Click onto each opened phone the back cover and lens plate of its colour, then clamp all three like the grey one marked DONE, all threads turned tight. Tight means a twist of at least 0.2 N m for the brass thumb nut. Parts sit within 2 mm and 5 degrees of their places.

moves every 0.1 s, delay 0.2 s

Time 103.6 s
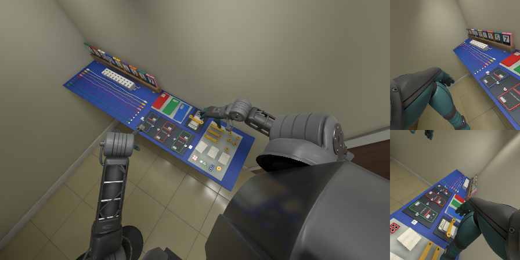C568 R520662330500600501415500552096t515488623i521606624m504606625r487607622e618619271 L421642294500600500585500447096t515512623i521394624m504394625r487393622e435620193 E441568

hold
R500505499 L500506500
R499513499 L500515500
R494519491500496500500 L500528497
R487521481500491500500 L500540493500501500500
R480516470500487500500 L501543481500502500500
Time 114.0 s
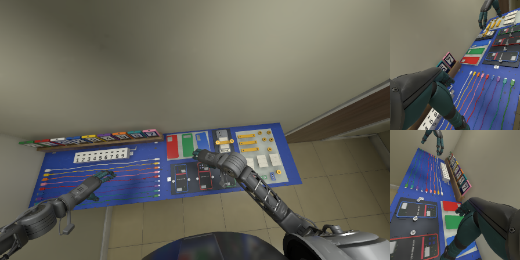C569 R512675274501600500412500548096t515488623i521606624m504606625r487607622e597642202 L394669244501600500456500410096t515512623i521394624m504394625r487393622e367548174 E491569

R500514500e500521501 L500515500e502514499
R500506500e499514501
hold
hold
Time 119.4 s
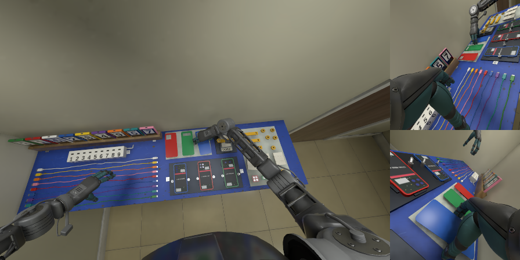C568 R513705312496600507403498477086t515496625i524598625m507597625r490540566e587642245 L393668243501600500457500410096t515512623i521394624m504394625r487393622e368547172 E491569

Ri500494500m500495500
Ri500494500m500495500
Ri500494500m500495500
Ri500494500m500495500
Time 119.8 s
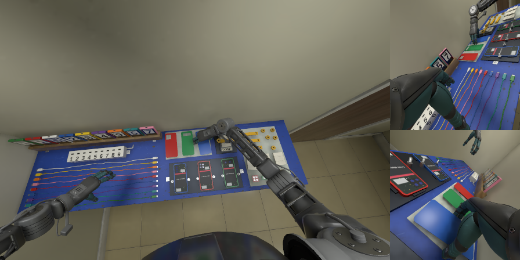C568 R512705312496600507403498477080t515496624i524591625m506592625r490540566e587642246 L393668243500600500457500410096t515512623i521394624m504394625r487393622e368547172 E491569

Ri500494500m500495500
Ri500494500m500495500
Ri500494500m500495500
Rm500495500
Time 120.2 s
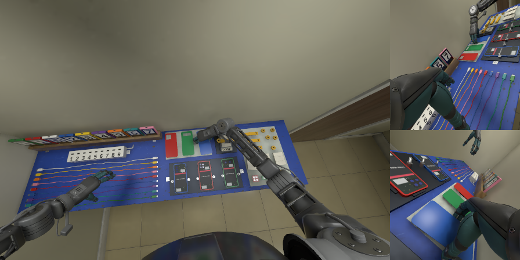C568 R512705312496600507403498477075t515495625i524585625m506585625r490540566e587642246 L393668243500600500457500410096t515512623i521394624m504394625r487393622e368547172 E491569

Ri500495500m500501500
Rt500501500i500495500
Ri500499500m500499500
Rt500506501i500498500m500496500r500500499
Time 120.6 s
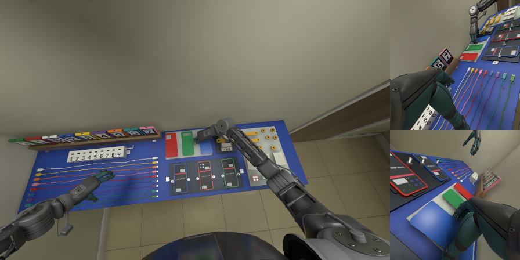C568 R512705312496600507403498477073t515494624i524582625m506582625r490540566e587642246 L393668243500600500457500410096t515512623i521394624m504394625r487393622e368547172 E491569

Rr500500497
Ri499497500
Rr500500497
Rr500501498
